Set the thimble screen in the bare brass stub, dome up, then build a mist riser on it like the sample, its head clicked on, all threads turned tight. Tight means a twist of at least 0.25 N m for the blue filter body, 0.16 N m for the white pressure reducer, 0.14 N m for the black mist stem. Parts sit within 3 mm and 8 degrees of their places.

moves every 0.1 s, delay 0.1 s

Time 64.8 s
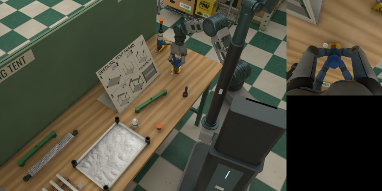C550 R556812582500600500596500528035t500474657i526500657m500528657r472500657e589704534

R500502500500560500500i479502490m497476489r518502493
R500502500500560500500i479502489m497476488r518502492
R500502500500556500500i479502490m497476488r518502492
R500502500500545500500i479502490m497476488r518502492
R500502500500532500500i479502490m497476488r518502492
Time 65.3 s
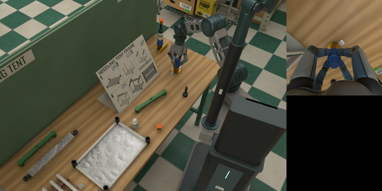C550 R557812582499600500575500434035t500474657i526500657m500528657r472500657e587704533

R500502500500517500500i479502490m497476488r518502492
Ri479502490m497476488r518502492
Ri479502490m497476488r518502492
Ri479502490m497476488r518502492
Rt500510496i486501494m498484493r512501495
R500500499500501500500t500502499i497500499m499496499r503500499
R500499499500498500500t500498500i502500500m500502500r498500500
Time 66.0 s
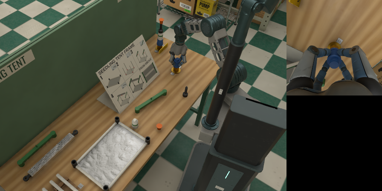C550 R557812582499600500564500423035t500474657i527500657m500528657r472500657e587704533

R500500499500486500500t500497500i503500500m500504500r496500500
R500500499500471500500t500493500i506500500m500506500r493500500
R500500500500457500500t500492500i508500500m500508500r492500500
R500500500500448500500m500505500r496500500
R500500500500444500500t500498500i503500500m500502500
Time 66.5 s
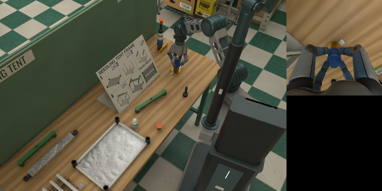C550 R557812582500600500589500454049t500466658i533500658m500534657r465500657e588704533

R500499500500443500500
R500499500500443500500
R500500500500443500500
R500500500500443500500
R500500500500444500500
